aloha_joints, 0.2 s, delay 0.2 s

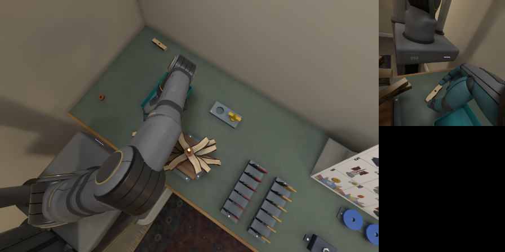R joints 49 52 58 96 -21 95 -104, 353 -32 146, -32 -29 -90, -66 75 -1, 24, tips 13 14 105, 13 65 106, 5 36 62. Torso joints 572. Base. Camera 294 -209 729, 19 13 -97, 57 -82 0
[0.854, 0.909, 1.010, 1.672, -0.373, 1.665, -1.814, 0.30, 0.013, 0.014, 0.105, 0.013, 0.065, 0.106, 0.005, 0.036, 0.062, 0.572, 0.000, 0.000, 0.000]

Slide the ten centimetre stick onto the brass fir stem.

[0.734, 0.931, 1.026, 1.816, -0.534, 1.638, -1.935, 0.29, 0.013, 0.014, 0.105, 0.013, 0.065, 0.106, 0.005, 0.036, 0.062, 0.572, 0.000, 0.000, 0.000]
